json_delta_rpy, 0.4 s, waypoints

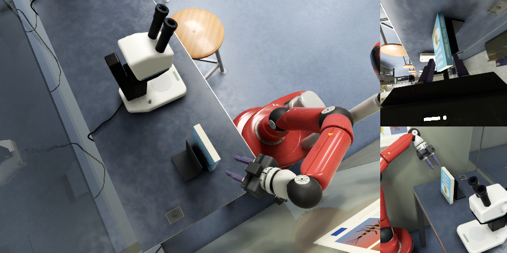R 465 106 198, 34 -63 -70, 88 47 0, 44. Camera 648 155 952, -16 -29 -95, -88 48 0

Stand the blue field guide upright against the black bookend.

{"done": true}
